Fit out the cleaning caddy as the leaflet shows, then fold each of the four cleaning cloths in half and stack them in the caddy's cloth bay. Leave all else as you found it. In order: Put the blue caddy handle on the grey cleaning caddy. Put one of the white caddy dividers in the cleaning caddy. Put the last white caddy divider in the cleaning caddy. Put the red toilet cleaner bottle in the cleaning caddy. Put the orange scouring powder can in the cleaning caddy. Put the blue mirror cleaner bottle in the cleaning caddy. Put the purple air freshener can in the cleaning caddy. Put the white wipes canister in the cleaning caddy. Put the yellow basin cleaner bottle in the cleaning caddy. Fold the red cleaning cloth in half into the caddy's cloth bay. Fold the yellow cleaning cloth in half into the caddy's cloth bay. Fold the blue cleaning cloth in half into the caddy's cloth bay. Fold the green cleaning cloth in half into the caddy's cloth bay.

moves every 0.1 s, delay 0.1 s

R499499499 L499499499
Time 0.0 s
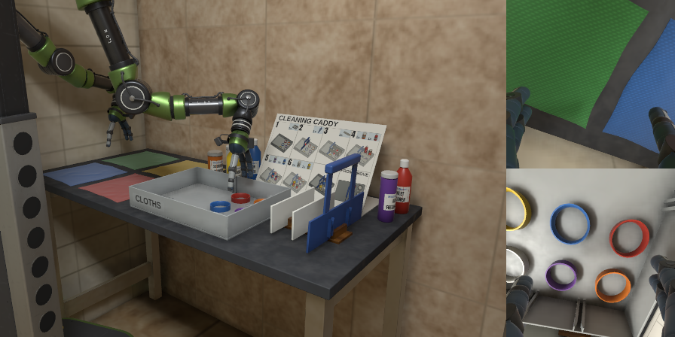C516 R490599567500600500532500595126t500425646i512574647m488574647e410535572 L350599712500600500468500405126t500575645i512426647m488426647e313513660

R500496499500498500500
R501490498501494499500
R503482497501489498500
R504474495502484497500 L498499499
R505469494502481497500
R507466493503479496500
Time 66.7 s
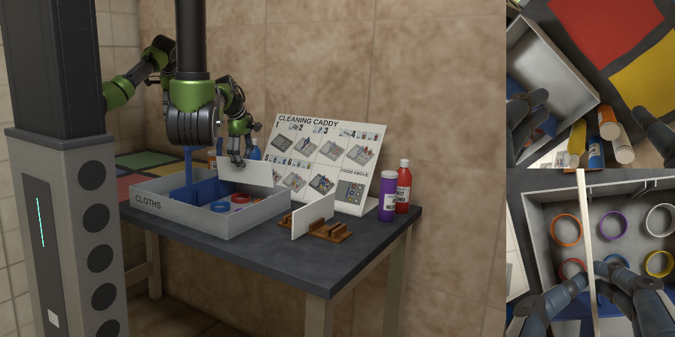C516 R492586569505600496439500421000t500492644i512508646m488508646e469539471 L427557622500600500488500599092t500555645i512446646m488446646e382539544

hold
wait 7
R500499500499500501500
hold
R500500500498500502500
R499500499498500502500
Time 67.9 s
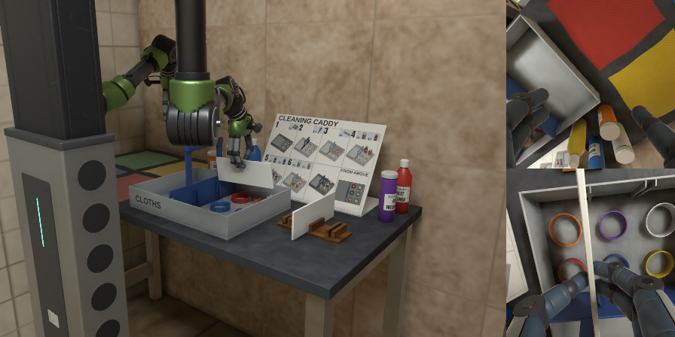C516 R492586569504600495439498421000t500492644i512508646m488508646e469539472 L427557622500600500488500599092t500555645i512446646m488446646e382539544

R499500499497500502500
R500500499
R500500499497500502500
R500500500
R500500500497500502500
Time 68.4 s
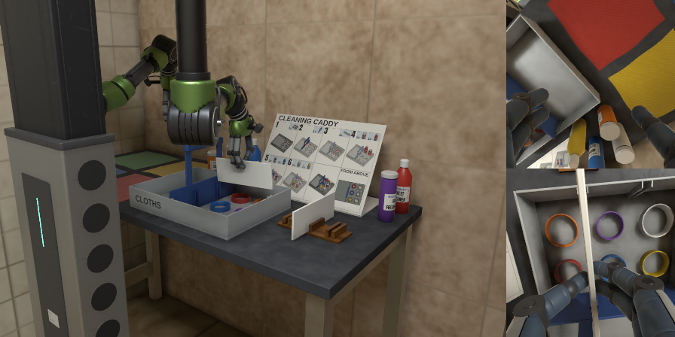C516 R492587568501600491439494421000t500492644i512508646m488508646e469539474 L427557622500600500488500599092t500555645i512446646m488446646e382539544

R500501500
R500502499498500502500
R499504499
R499505499
R498506499
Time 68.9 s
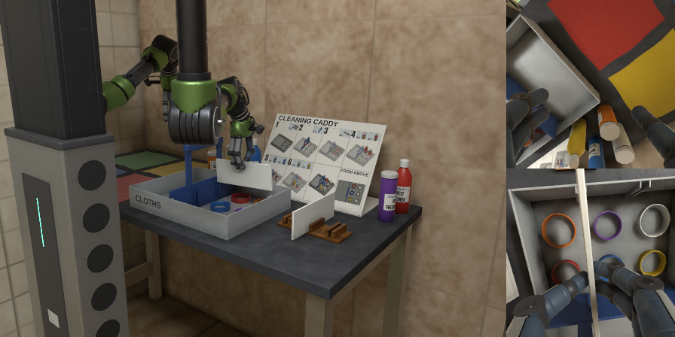C516 R492588569499599489439490421000t500492644i512508646m488508646e470539476 L427557622500600500488500599092t500555645i512446646m488446646e382539544

R498506500
R498505500
R498504501
hold
hold
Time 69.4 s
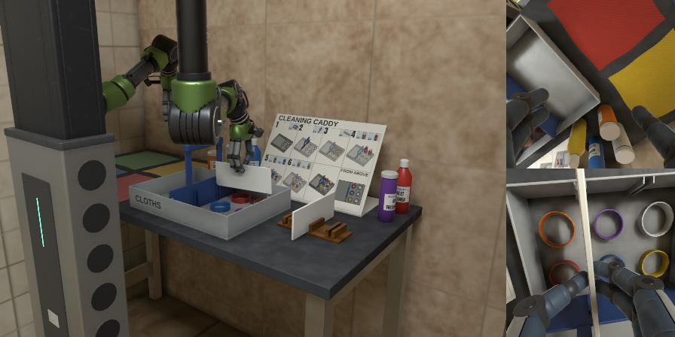C516 R491590569499599489439490421000t500492644i512508646m488508646e470539476 L427557622500600500488500599092t500555645i512446646m488446646e382539544

hold
hold
hold
Rt500522488i500479488m500478488
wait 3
R499500499
hold
R498502499
R498503499
R499504499501500501500
R499504499
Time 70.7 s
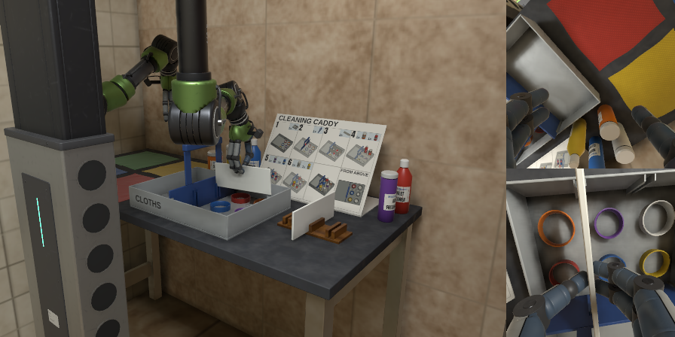C516 R491591569499599489439490421000t500491644i512508646m488508646e470539476 L427557622500600500488500599092t500555645i512446646m488446646e382539544

R500504499
R499504499501500501500
R500504499
R500504499501500501500
R500504499
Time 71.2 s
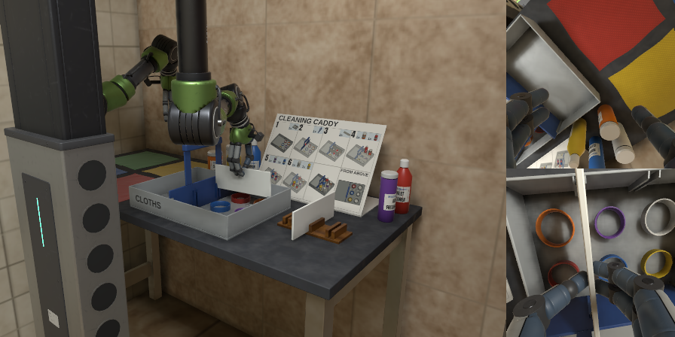C516 R491593569497599490439490421000t500491644i512508646m488508646e470539475 L427557622500600500488500599092t500555645i512446646m488446646e382539544

R500505499501500501500
R500504499
R500504499501500501500
hold
R500502498
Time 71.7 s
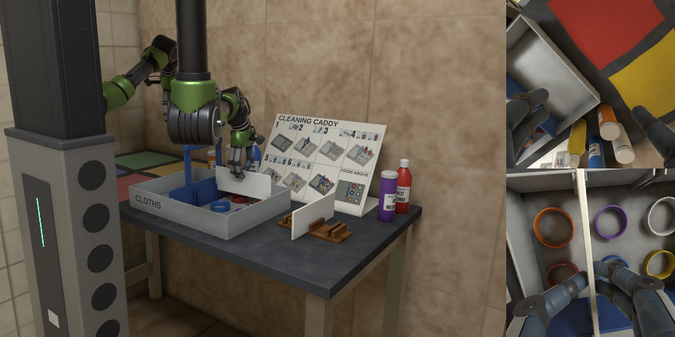C516 R492595569496600491439490421000t500491644i512508646m488508646e470539474 L427557622500600500488500599092t500555645i512446646m488446646e382539544

hold
hold
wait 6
R499500499
R499501499
R500503499
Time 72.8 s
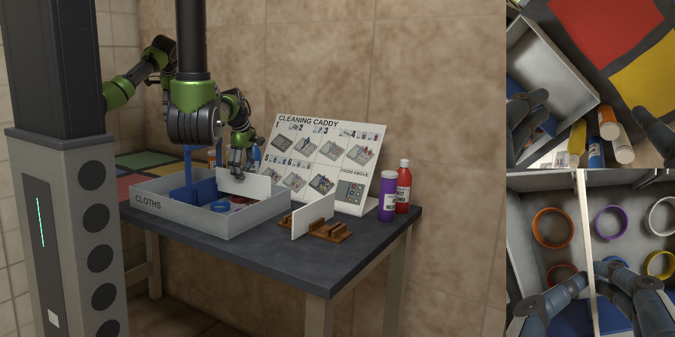C516 R492596569496600491439490421000t500491644i512508646m488508646e469539474 L427557622500600500488500599092t500555645i512446646m488446646e382539544

R500504499501500501500
R500505499
R500506499
R500507499
R500507499
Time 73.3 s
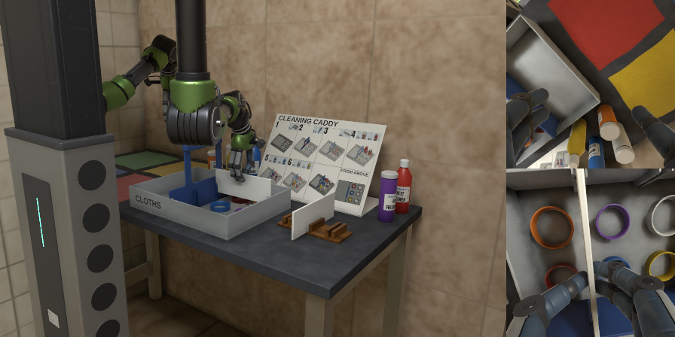C516 R492598569495600492439490421000t500491644i512508646m488508646e469539474 L427557622500600500488500599092t500555645i512446646m488446646e382539544

R500506500
R500506500501500501500
R500506499
R500506499
R500506499
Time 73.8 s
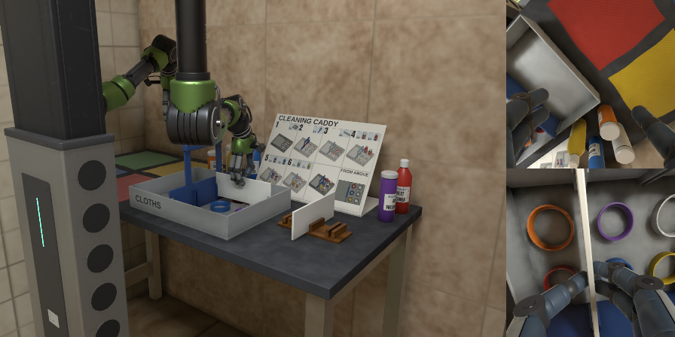C516 R492601569494600492439490421000t500491644i512508646m488508646e469539474 L427557622500600500488500599092t500555645i512446646m488446646e382539544

R500506499
R500506499
R500506499
R499507500
R499506500
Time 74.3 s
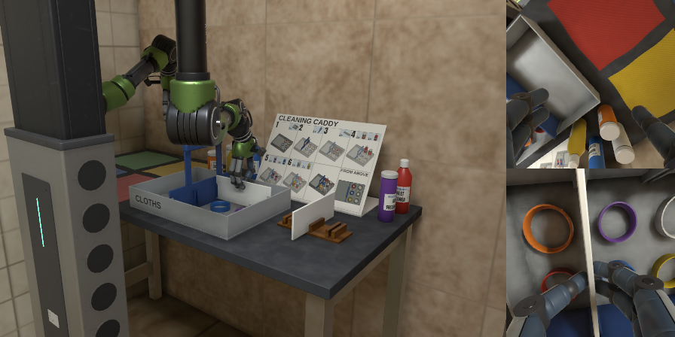C516 R492604568494600492439490421000t500491644i512508646m488508646e469539474 L427557622500600500488500599092t500555645i512446646m488446646e382539544

R499506500
R500506499
R500506499
R500506499
R500507499
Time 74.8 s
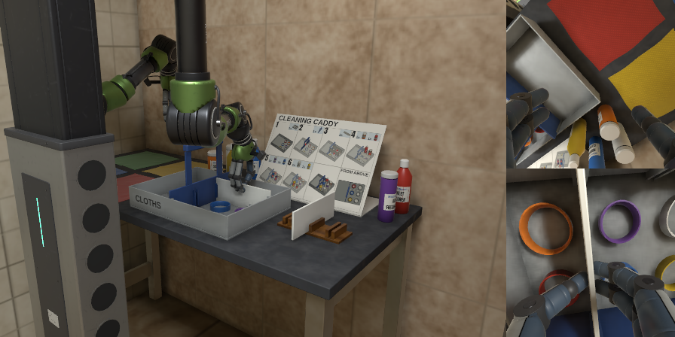C516 R492606569494600493439490421000t500492644i512508646m488508646e469539474 L427557622500600500488500599092t500555645i512446646m488446646e382539544

R500507499t500521489i500478488m500477488
R500500500
hold
R500500500
hold
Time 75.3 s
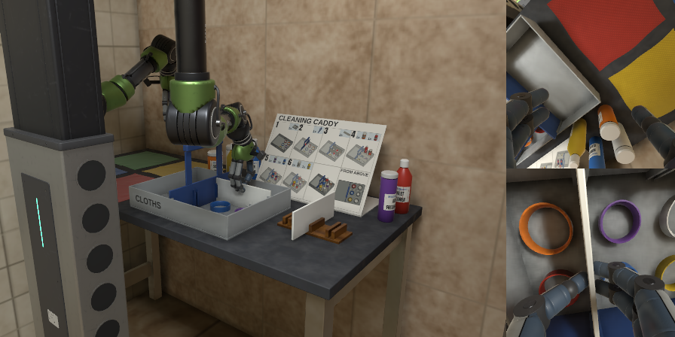C516 R492606569494600493439490421000t500492644i512508646m488508646e469539474 L427557622500600500488500599092t500555645i512446646m488446646e382539544

hold
hold
R500499499
hold
hold
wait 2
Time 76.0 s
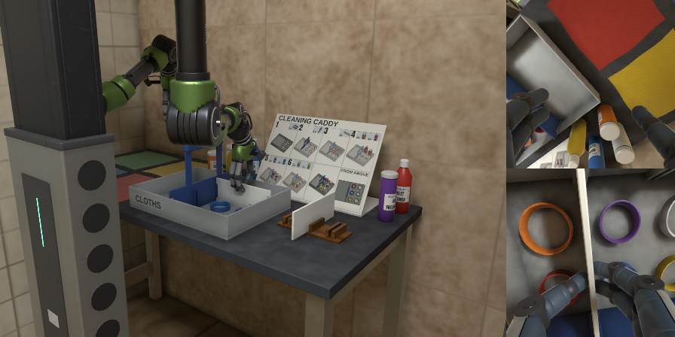C516 R492606568494600493439490421000t500491644i512508646m488508646e469539474 L427557622500600500488500599092t500555645i512446646m488446646e382539544

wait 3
Rt500520490i500479489m500478488
Rt500510496i500490496m500489496
Rt500499500i500500501m500500501
Rt500498500i500502500m500502500
Rt500497499i500503499m500502499
Rt500497500i500503499m500503499
Rt500491500i500509500m500510500
Rt500488501i500512501m500514500
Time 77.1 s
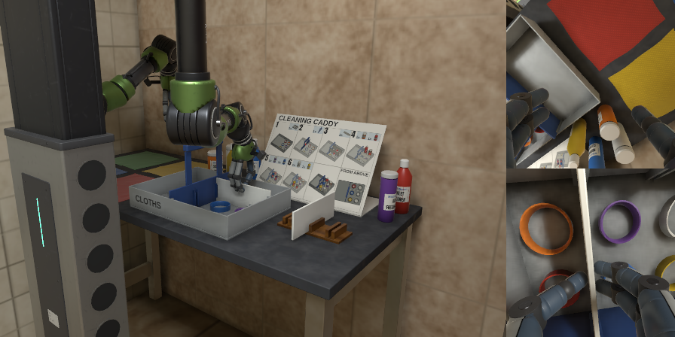C516 R492606569494600493439490421010t500486645i512513646m488513646e469539474 L427557622500600500488500599092t500555645i512446646m488446646e382539544

Rt500489501m500511500
hold
hold
hold
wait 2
R499491499
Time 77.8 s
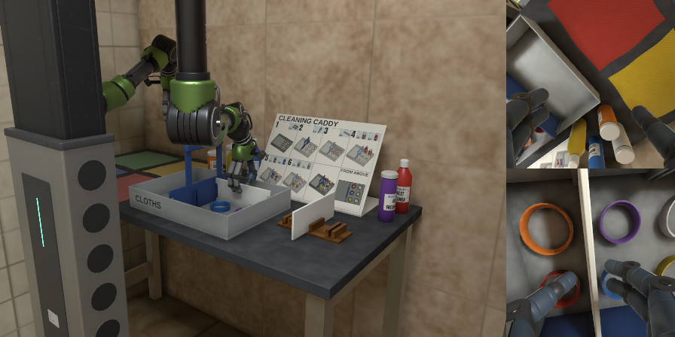C516 R492606569494600493439490421031t500476646i512523647m488524646e469539474 L427557622500600500488500599092t500555645i512446646m488446646e382539544

R500481499
R501468499500501500500
R503462497500503500500
R508467493500507499500
R514479488500512499500
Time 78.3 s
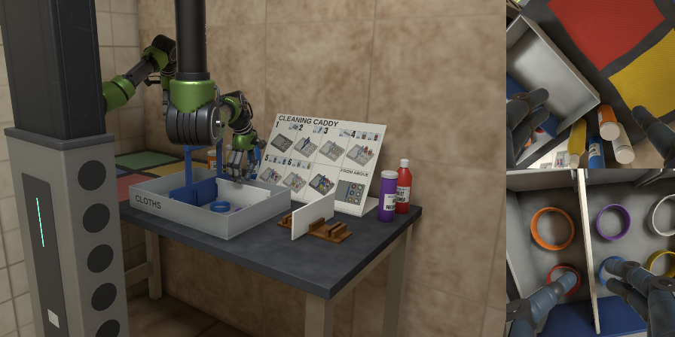C516 R493596568494600493438491422031t500475646i512523647m488524646e469539473 L427557622500600500488500599092t500555645i512446646m488446646e382539544

R519490484500517499500
R522496482501520499500
R523498481501521499500
R523498480501521499500
R523498481501520499500
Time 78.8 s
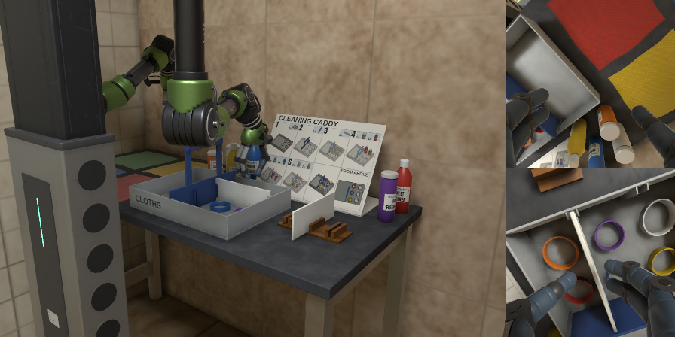C516 R501592562493600496420492440031t500475646i512523647m488524646e468539471 L427557622500600500488500599092t500555645i512446646m488446646e382539544

R523498481501520499500
R523499481501520499500
R523499481500521499500
R522499481500521499500
R523498481500521498500
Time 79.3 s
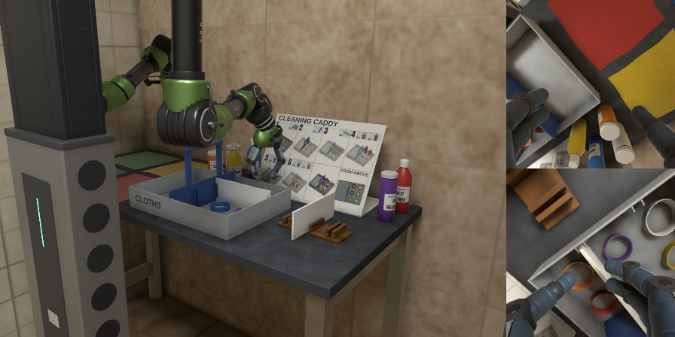C516 R511592554493600499406493466031t500475646i512523647m488524646e467539468 L427557622500600500488500599092t500555645i512446646m488446646e382539544

R523498481501521498500
R523498481501520498500
R522499481501520499500
R522499481500520499500
R523499481500521500500
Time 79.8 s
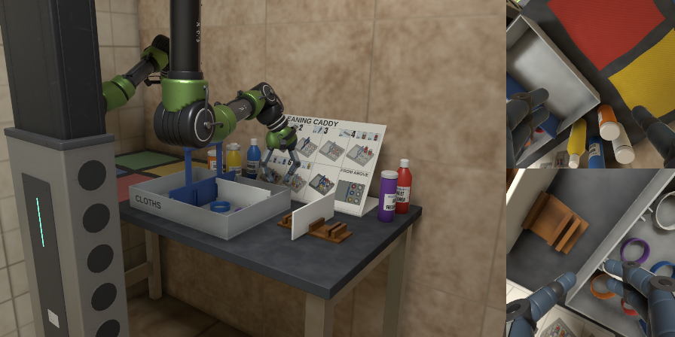C516 R520591547495600502400495494031t500475646i512523647m488524646e465539468 L427557622500600500488500599092t500555645i512446646m488446646e382539544

R523499481500521500500
R523500481500521501500
R523500481499521501500
R523500480499521502500
R523500480499520502500
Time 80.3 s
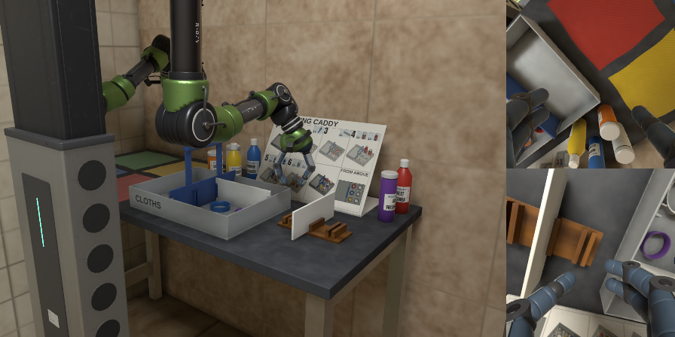C516 R531591539494600504404493528031t500475646i512523647m488524646e466539472 L427557622500600500488500599092t500555645i512446646m488446646e382539544

R523500480499520502500
R523501480499520501500
R523500481499521501500
R522502481500520501500
R517507485500516501500
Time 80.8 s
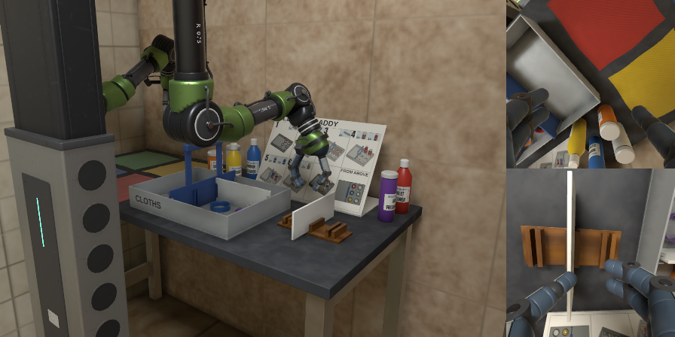C516 R540592532493600505415491552031t500475646i512523647m488524646e468539476 L427557622500600500488500599092t500555645i512446646m488446646e382539544

R512513489500511501500
R506518494
R502518497
R500512499
R499506500
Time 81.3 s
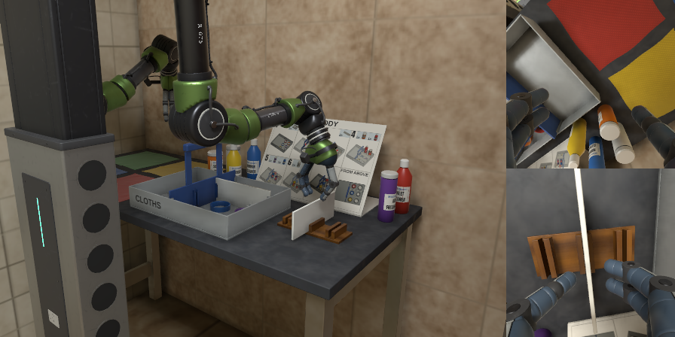C516 R544597528492600506422490562031t500475646i512523647m488524646e471539478 L427557622500600500488500599092t500555645i512446646m488446646e382539544

hold
hold
hold
R499502499t500504500i500496500m500496500
R499505499t500504499i500497499m500498500
R499509499t500511496i500491497m500492498
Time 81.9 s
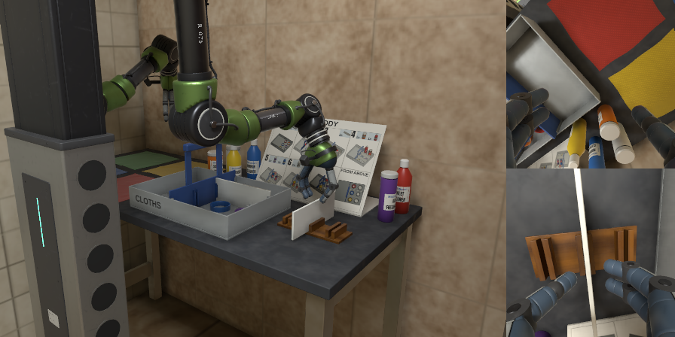C516 R544599528492600506422490562027t500478646i512521647m488522646e471539478 L427557622500600500488500599092t500555645i512446646m488446646e382539544

R499512499t500503500i500498500m500499500
R499512499t500507498i500494499m500494499
R499511499t500496502i500503502m500502501
R499509499i500502501m500501501
R500507500
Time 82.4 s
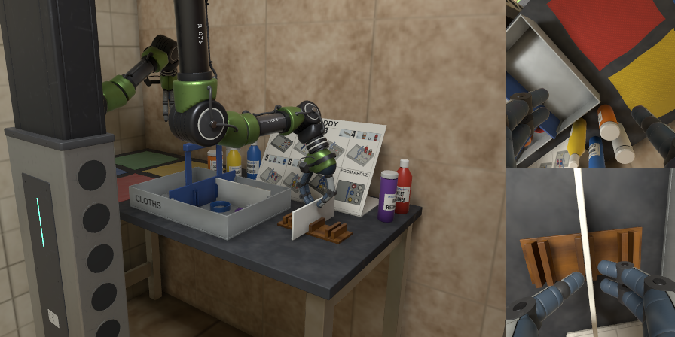C516 R544604528492600506422490562018t500483644i512517646m488518646e471539478 L427557622500600500488500599092t500555645i512446646m488446646e382539544

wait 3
R499499499
hold
hold
Rt500505500i500495500m500495500
hold
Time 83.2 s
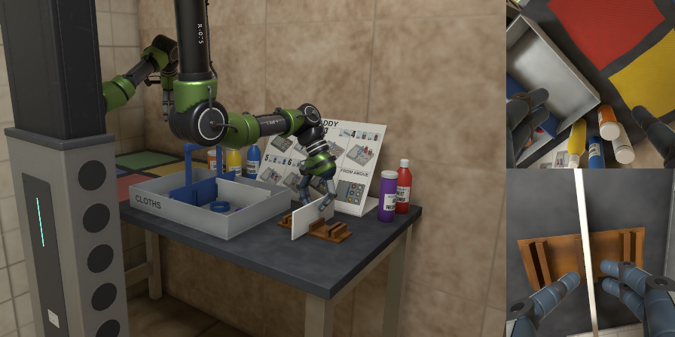C516 R544605528492600506422490562023t500480645i512519647m488520647e471539478 L427557622500600500488500599092t500555645i512446646m488446646e382539544

Rt500505500i500495500m500495500
Rt500505500i500495500m500495500
Rt500505500i500495500m500495500
Rt500505500i500495500m500495500
Rt500505500i500495500m500494500
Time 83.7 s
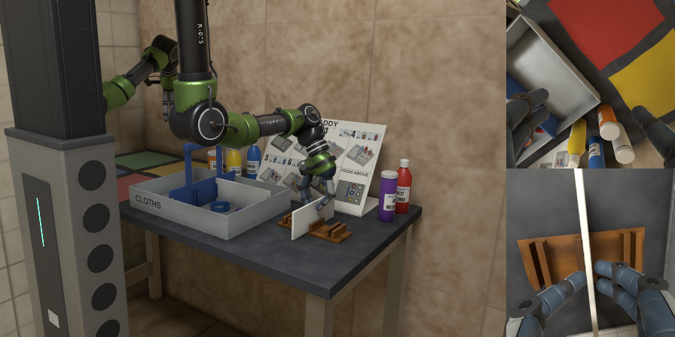C516 R544605528492600506422490562006t500488645i512511647m488512647e471539478 L427557622500600500488500599092t500555645i512446646m488446646e382539544

Rt500505500i500495500m500494500
Rt500500499i500499500m500497500
Rt500510495i500492496m500492496
Rt500520489i500485492m500485492
Rt500527484i500480489m500480489
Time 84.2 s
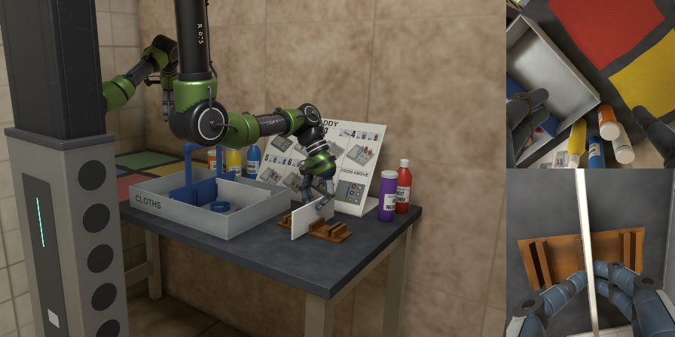C516 R544605528492600506422490562002t500490645i512509647m488508647e471539478 L427557622500600500488500599092t500555645i512446646m488446646e382539544

hold
hold
R499495499t500524486
R499490499
R499483499
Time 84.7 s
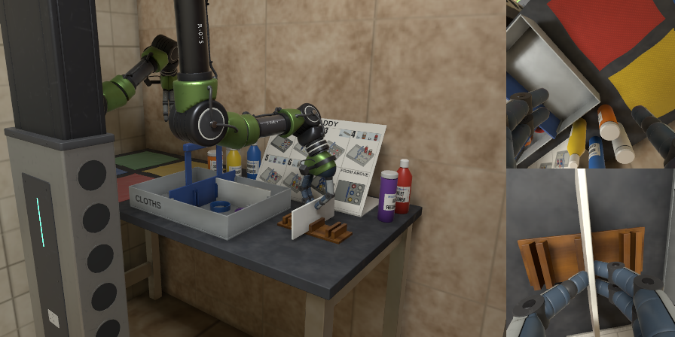C516 R544604528492600506422490562000t500491644i512508646m488508646e471539478 L427557622500600500488500599092t500555645i512446646m488446646e382539544

R499478499
R498472499500499499500
R495468498499497499500
R488465495499492498500
R482465494500487498500
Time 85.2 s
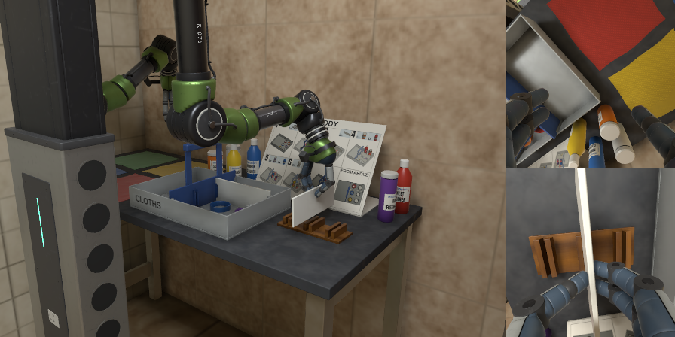C516 R543593528494600505420492559000t500491644i512508646m488508646e469539477 L427557622500600500488500599092t500555645i512446646m488446646e382539544

R477470494500484498500
R475476496500482498500
R474485500500482499500
R474491504500481500500
R473496507500481500500
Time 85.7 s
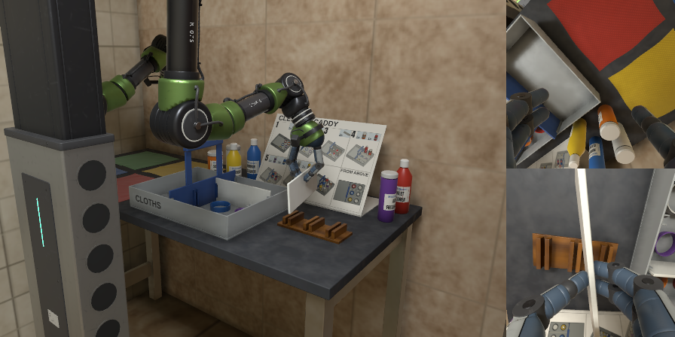C516 R533584527495600504408494538000t500491644i512508646m488508646e462539469 L427557622500600500488500599092t500555645i512446646m488446646e382539544

R473497507500481500500
R473498507500481500500
R472497506500481500500
R472497506500481500500
R472497506501482500500
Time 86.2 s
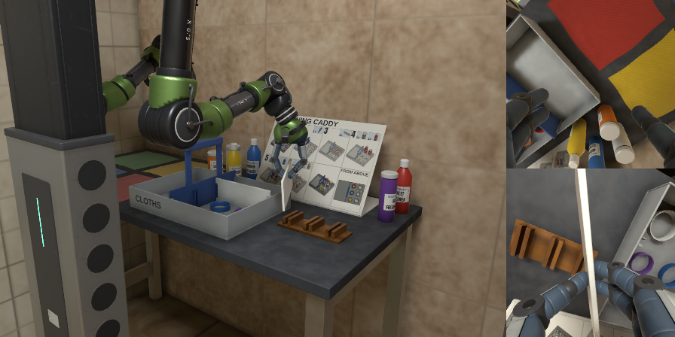C516 R523583530495600501401494514000t500491644i512508646m488508646e459538462 L427557622500600500488500599092t500555645i512446646m488446646e382539544

R473498506501481500500
R473498507501481500500
R473497507500481500500
R472497507500482501500
R472497507500482501500
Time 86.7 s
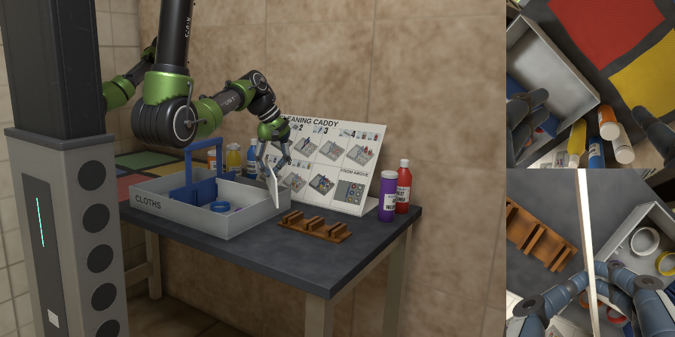C516 R512582533495600500401495487000t500491644i512508646m488508646e458536455 L427557622500600500488500599092t500555645i512446646m488446646e382539544

R472498506500481501500
R473497506500481500500t500523487i500480490m500480489
R473497507500481500500
R472498509500481500500
R470499512499481500500
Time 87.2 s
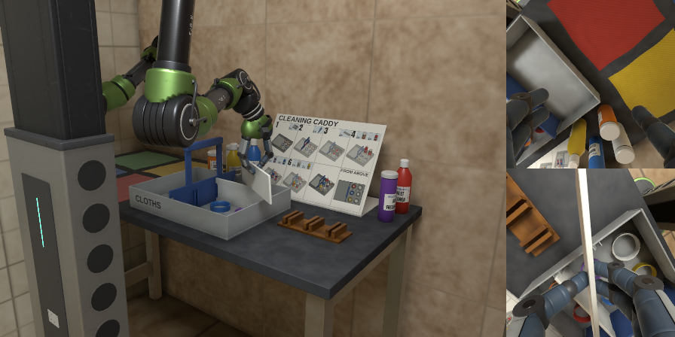C516 R500581536495600498409494459000t500491644i512508646m488508646e461534448 L427557622500600500488500599092t500555645i512446646m488446646e382539544

R469500514498482500500
R469500515497482500500
R469500516497482500500
R469500516497481500500
R468500516497481500500
